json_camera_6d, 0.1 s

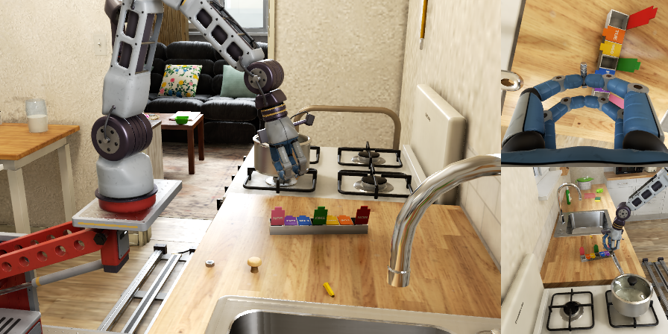R 103 26 1247, 28 94 17, 22 11 -97, 2, tips 18 -9 130, 18 9 131, -18 5 132, -18 -6 132. Base. Camera 1417, 0 -95 -30
{"arm": {"position": [0.103, 0.026, 1.247], "rotation": [0.934, -0.312, 0.177, 0.220, 0.110, -0.969], "gripper": 0.002, "thumb": [0.018, -0.009, 0.130], "index": [0.018, 0.009, 0.131], "middle": [-0.018, 0.005, 0.132], "ring": [-0.018, -0.006, 0.132]}, "base": [0.000, 0.000, 0.000]}

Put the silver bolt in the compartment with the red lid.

{"arm": {"position": [0.122, 0.033, 1.244], "rotation": [0.955, -0.271, -0.123, -0.069, 0.199, -0.978], "gripper": 0.000, "thumb": [0.018, -0.007, 0.129], "index": [0.018, 0.004, 0.128], "middle": [-0.018, -0.002, 0.127], "ring": [-0.018, 0.002, 0.127]}, "base": [0.000, 0.000, 0.000]}
